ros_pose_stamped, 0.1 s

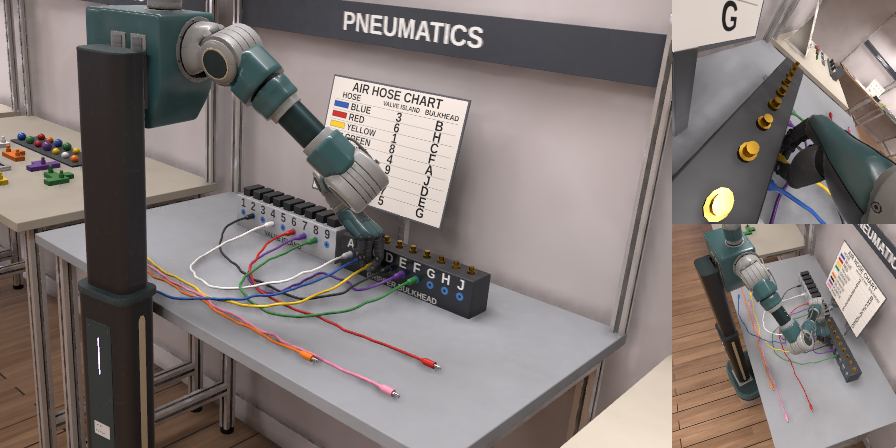R 359 -343 49, -2 -9 -100, -20 -97 9, 6, tips 14 35 124, 23 57 126, 8 55 125, -10 40 61, -21 40 56. Base. Camera -1106 -1118 714, 81 48 -32, 53 -85 6
pose: {position: {x: 0.3593, y: -0.3431, z: 0.0488}, orientation: {x: 0.994, y: -0.102, z: -0.007, w: 0.045}}
gripper: {position: 0.0061}
thumb: {thumb_x: 0.0142, thumb_y: 0.0350, thumb_z: 0.1239}
index: {index_x: 0.0232, index_y: 0.0567, index_z: 0.1261}
middle: {middle_x: 0.0077, middle_y: 0.0555, middle_z: 0.1253}
ring: {ring_x: -0.0097, ring_y: 0.0403, ring_z: 0.0609}
little: {little_x: -0.0206, little_y: 0.0398, little_z: 0.0557}
base: {forward: 0.0000, left: 0.0000, turn_left: 0.000}

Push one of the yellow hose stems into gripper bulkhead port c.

pose: {position: {x: 0.3682, y: -0.3423, z: 0.0510}, orientation: {x: 0.992, y: -0.116, z: -0.007, w: 0.042}}
gripper: {position: 0.0000}
thumb: {thumb_x: 0.0205, thumb_y: 0.0727, thumb_z: 0.1040}
index: {index_x: 0.0184, index_y: 0.0329, index_z: 0.1155}
middle: {middle_x: 0.0044, middle_y: 0.0372, middle_z: 0.1144}
ring: {ring_x: -0.0097, ring_y: 0.0403, ring_z: 0.0588}
little: {little_x: -0.0206, little_y: 0.0396, little_z: 0.0541}
base: {forward: -0.0001, left: 0.0000, turn_left: -0.001}
